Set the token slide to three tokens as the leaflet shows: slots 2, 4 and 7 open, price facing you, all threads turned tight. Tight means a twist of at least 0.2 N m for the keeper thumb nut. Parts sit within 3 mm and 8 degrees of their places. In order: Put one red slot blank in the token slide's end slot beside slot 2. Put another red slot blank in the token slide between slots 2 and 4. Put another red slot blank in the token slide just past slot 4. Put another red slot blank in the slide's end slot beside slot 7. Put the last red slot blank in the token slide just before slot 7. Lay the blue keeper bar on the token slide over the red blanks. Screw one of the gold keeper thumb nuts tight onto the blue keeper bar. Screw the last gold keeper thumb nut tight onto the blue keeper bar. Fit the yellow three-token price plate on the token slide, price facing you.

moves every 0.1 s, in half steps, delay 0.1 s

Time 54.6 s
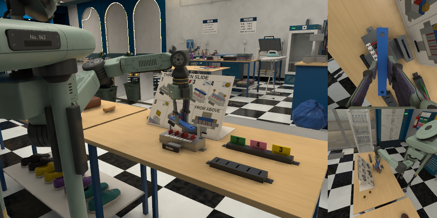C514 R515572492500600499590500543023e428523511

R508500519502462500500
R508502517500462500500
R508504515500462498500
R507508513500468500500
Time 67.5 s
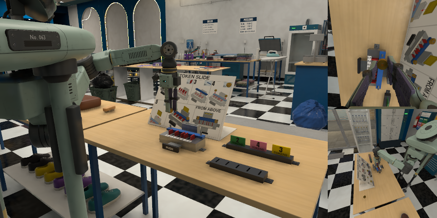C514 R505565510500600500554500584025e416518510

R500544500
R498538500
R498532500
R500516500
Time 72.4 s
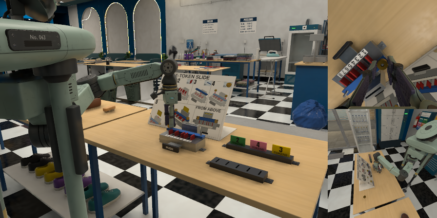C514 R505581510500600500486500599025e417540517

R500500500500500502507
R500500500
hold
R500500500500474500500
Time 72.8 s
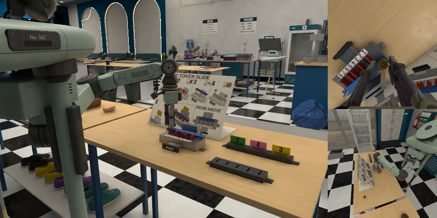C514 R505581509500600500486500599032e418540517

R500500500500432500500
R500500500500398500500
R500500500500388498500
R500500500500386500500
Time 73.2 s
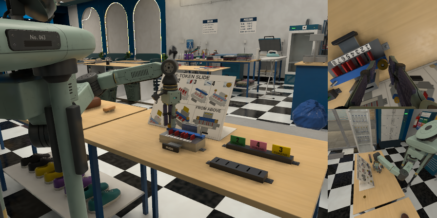C514 R505581509499600500447500585032e417538517

R500500500500384500500
R500500500500386500500
R500500502500386500500
R500500500500386500500
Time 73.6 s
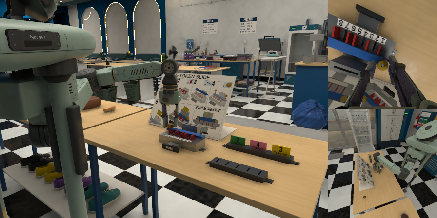C514 R505581509500600500402500519032e416533515

R500498500502384500500
R498498500502386500500
R500500500500388498500e498490496
R500500500500384498500e498498500
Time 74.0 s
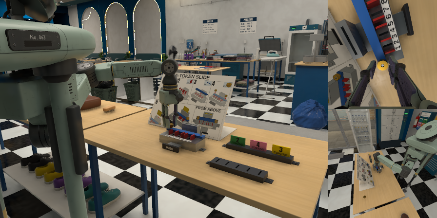C514 R505581510499600501419500441032e415526513

R500500500500386500500
R500500500500384500500e500500500
R500500500500386500500
R500502500500384500500e500512504
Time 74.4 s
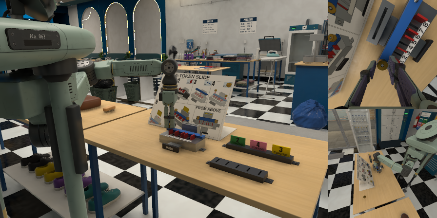C514 R505581510500600500488500401032e415525513

R500498500500386500500e500506502
R500500500500384500500
R500500500500384500500e500504502
R500500500500386500500
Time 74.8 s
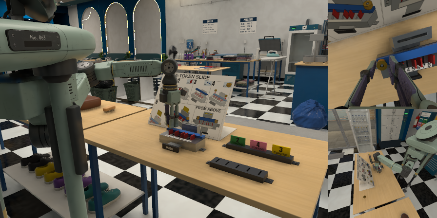C514 R505581510500600500565500424032e415525513

R500502500500386500500e500500500
R500500500500384500500e500500500
R500498500500386500500e500498500
R500500500500386500500e500506502
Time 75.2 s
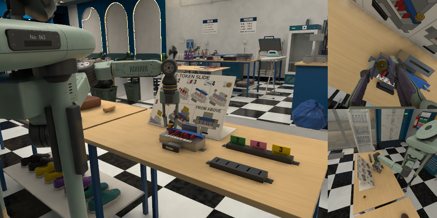C514 R505581510500600500600500496032e415526513

R500500500500388500500e500500500
R500500500500386500500
R500500500500386502500
R498500500500410500500
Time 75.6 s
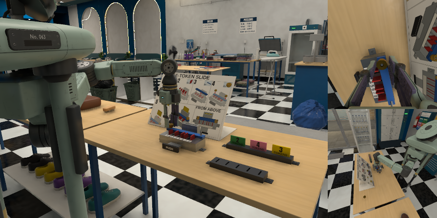C514 R505581510500600500571500570032e415525513

R498502502500452500500
hold
hold
hold
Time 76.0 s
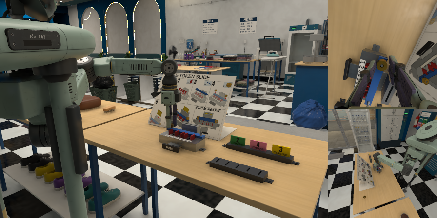C514 R505582510500600500537500593032e415521511

R500500500500500500468
hold
hold
hold
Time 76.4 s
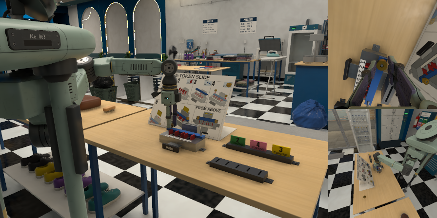C514 R505582510500600500537500593026e415521511

hold
hold
hold
hold
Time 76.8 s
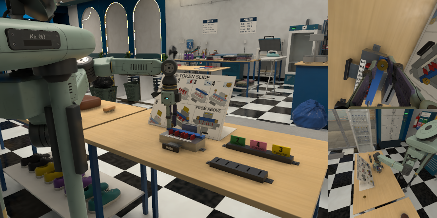C514 R505582510500600500537500593025e415521511

R500500502500524500500
R500500502500568500500e501528512
R500500502500602500500
R500500502500612500500
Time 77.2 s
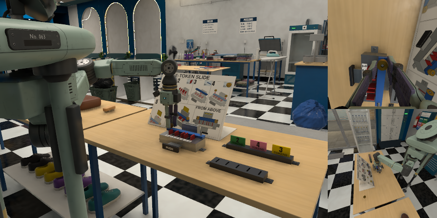C514 R505582510500600500564500577025e415523512

R500500502500616500500
R500500502500614500500
R500500502500616500500
R500500502500616500500
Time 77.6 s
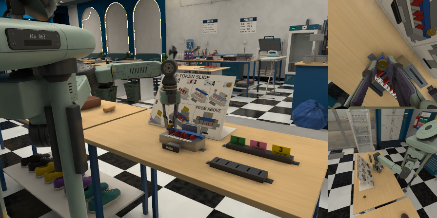C514 R505582510500600500599500517025e415529514

R500500502500614500500e505536510
R500500502500616500500
R500500502500614500500
R500500502500612500500e498494498
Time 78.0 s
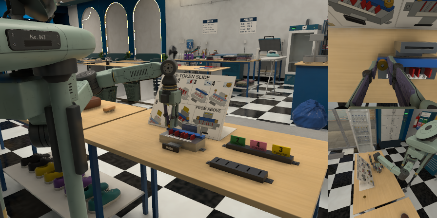C514 R505582510500600500572500431025e416536516

R500500502500614500500
R500500502500616500500
R500500502500616500500e502496500
R500500502500614500500e500488498
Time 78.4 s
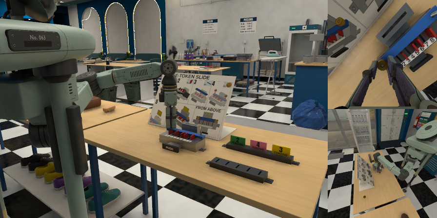C514 R505582510500600500498500400025e416537517

R500500502500612502500
R500500502500614502500e502502500
R500500502500614500500e500492498
R500500502500614500500
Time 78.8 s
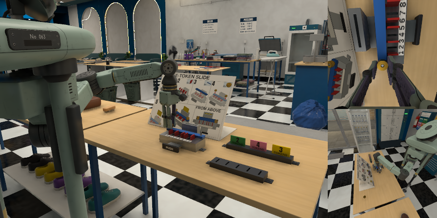C514 R505582510500600500425500434025e416537516

R500498502500614500500
R500498502500616500500e500494498
R500498502500614500500
R500498502500614500500
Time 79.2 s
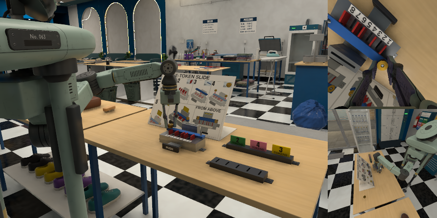C514 R505582510500600500400500499025e416537516

R500498502500616500500e500492498
R500498502500616500500e500484496
R500498502500614500500
R500498502500612500500
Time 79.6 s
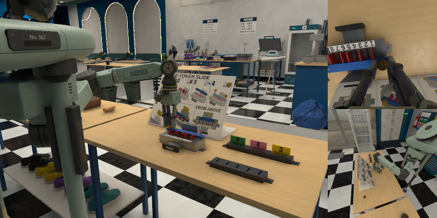C514 R505582510500600500439500579025e416536516

R500498502500592500500
R500498502500546500500
hold
hold
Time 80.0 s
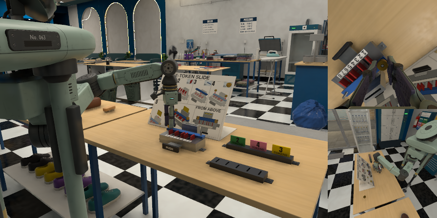C514 R505582510500600500486500599025e417539517

R500498502500498500510
R500498502500498500507
hold
hold
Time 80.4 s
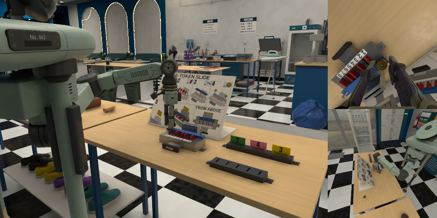C514 R505582510500600500486500599032e417539517

R500500500500492500500
R500500500500454500500
R500500500500412500500
R500500500502392500500
